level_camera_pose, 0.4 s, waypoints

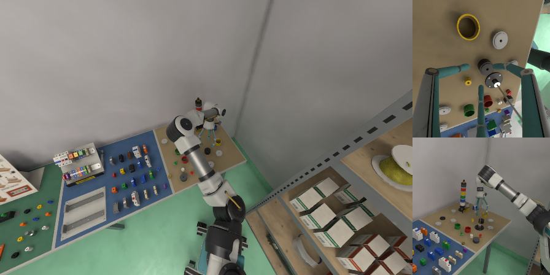R 11 877 594, -6 94 -32, -19 -33 -93, 65, tips 0 -39 200, 34 20 200, -34 19 199. Base. Head -74 53. Camera 947, 0 80 60, 100 0 0
R503719399494594468481467407065t500500500i500500500m500500500 B500500500 E500500

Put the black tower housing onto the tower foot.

R503721391495595468484468407065i500499500
